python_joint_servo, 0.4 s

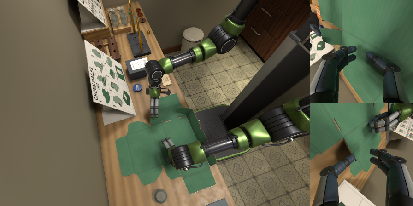R joints -7 12 75 10 -83 -67, 572 -43 868, 22 74 -64, 18 61 77, 34, tips 0 -23 144, 12 28 146, -12 28 146. L joints 1 13 66 4 -78 -80, 552 124 809, 14 -68 -72, -14 71 -69, 22, tips 0 19 145, 12 -20 147, -12 -20 147. Torso joints 735. Base. Camera 629 297 1619, -9 -47 -88, -97 25 -4
right.servo_j([-0.126, 0.218, 1.303, 0.166, -1.444, -1.169])
right.gripper.move(0.034)
right.move_thumb(0.000, -0.023, 0.144)
right.move_index(0.012, 0.028, 0.146)
right.move_middle(-0.012, 0.028, 0.146)
left.servo_j([0.011, 0.229, 1.150, 0.066, -1.360, -1.398])
left.gripper.move(0.022)
left.move_thumb(0.000, 0.019, 0.145)
left.move_index(0.012, -0.020, 0.147)
left.move_middle(-0.012, -0.020, 0.147)
torso.move(0.735)
base.move(0.000, 0.000, 0.000)

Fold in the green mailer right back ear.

right.servo_j([-0.216, 0.234, 1.200, 0.266, -1.297, -1.119])
right.gripper.move(0.038)
right.move_thumb(0.000, -0.027, 0.146)
left.servo_j([0.009, 0.231, 1.130, 0.073, -1.349, -1.401])
left.gripper.move(0.037)
left.move_thumb(0.000, 0.034, 0.148)
